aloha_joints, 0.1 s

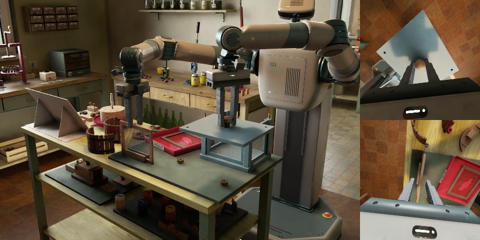R joints 104 34 -104 63 -77 90 -62, 753 -327 166, 0 0 -100, -100 1 0, 40. L joints 115 11 -113 57 120 -89 104, 742 92 255, 0 0 -100, 89 -46 0, 32. Torso joints 539. Base. Camera 1662 681 611, -72 -62 -31, -65 76 -1
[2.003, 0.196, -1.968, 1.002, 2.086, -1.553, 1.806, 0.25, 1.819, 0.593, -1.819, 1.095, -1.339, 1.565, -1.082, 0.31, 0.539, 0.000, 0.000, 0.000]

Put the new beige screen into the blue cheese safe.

[2.005, 0.196, -1.968, 1.002, 2.086, -1.554, 1.807, 0.12, 1.798, 0.599, -1.821, 1.110, -1.350, 1.541, -1.073, 0.31, 0.539, 0.000, 0.000, 0.000]
